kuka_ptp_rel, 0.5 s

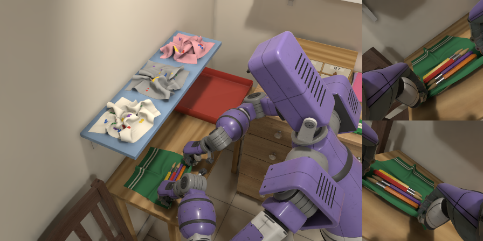R joints 85 21 -73 114 22 -97 77, 485 15 32, 0 1 -100, 100 0 0, 0, tips 16 45 121, 21 57 125, 4 54 124, -13 53 122. L joints 73 58 -57 126 32 -76 62, 487 196 31, -1 0 -100, -100 0 1, 0, tips 15 -48 121, 21 -55 125, 4 -52 123, -12 -51 122. Torso joints 343. Base. Camera 117 732 1168, 34 -59 -73, -89 -46 -4

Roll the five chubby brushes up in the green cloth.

R: PTP_REL {A1 2.76, A2 -1.26, A3 3.63, A4 -4.02, A5 6.13, A6 -0.63, A7 -3.59}
R: SET_index({index_x 0.4, index_y -2.3, index_z -0.1})
L: PTP_REL {A1 5.92, A2 -2.05, A3 0.05, A4 -4.39, A5 7.64, A6 -2.92, A7 -3.86}
L: SET_index({index_x -0.4, index_y 1.4, index_z -0.3})
L: SET_middle({middle_x -0.1, middle_y 1.2, middle_z -0.1})
